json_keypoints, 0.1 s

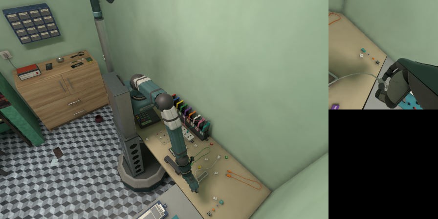R 78 -645 114, -2 0 -100, 3 -100 -1, 2, tips 19 34 106, 19 57 108, 7 45 62. Base. Camera -286 -880 1249, 37 58 -73, 85 -52 1
{"arm": {"points": [80.1, -646.0, 234.4, 77.6, -634.5, 114.4, 78.3, -656.3, 114.3], "thumb": [18.5, 33.9, 106.3], "index": [18.6, 56.6, 107.7], "middle": [6.7, 44.9, 62.3]}, "base": [0.0, 0.0, 0.000]}

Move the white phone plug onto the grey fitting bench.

{"arm": {"points": [54.3, -653.1, 204.1, 49.0, -642.6, 84.3, 49.5, -663.2, 84.2], "thumb": [20.5, 49.9, 97.4], "index": [22.5, 40.6, 96.7], "middle": [6.7, 44.2, 62.7]}, "base": [-0.1, 0.0, 0.001]}
